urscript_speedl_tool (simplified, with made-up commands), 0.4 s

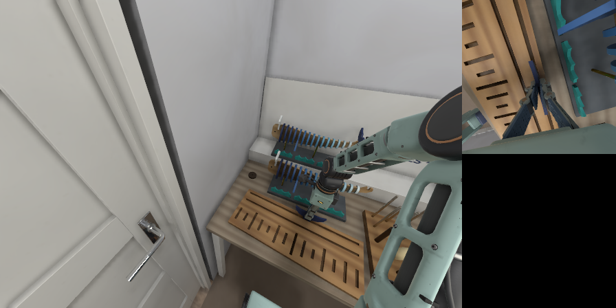R 337 642 362, 0 100 0, 52 0 85, 7. Base. Camera 699, 0 64 77, 100 0 0

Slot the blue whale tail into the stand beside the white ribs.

speedl(in_tool([-0.001, 0.002, -0.048, 0.00, 0.00, 0.02]), a=5)
rq_move(255)
set_base([0.000, 0.000, 0.000])
